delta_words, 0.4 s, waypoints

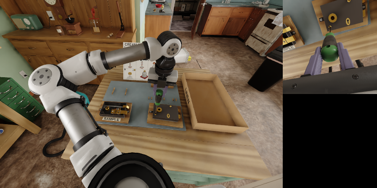R 83 365 349, -1 100 0, 98 1 -19, 31. Base. Camera 612, 0 73 69, 100 0 0

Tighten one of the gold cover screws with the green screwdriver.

R left 3 down 2 away 3 tipnear 1 cw 50 close 9 B500500500
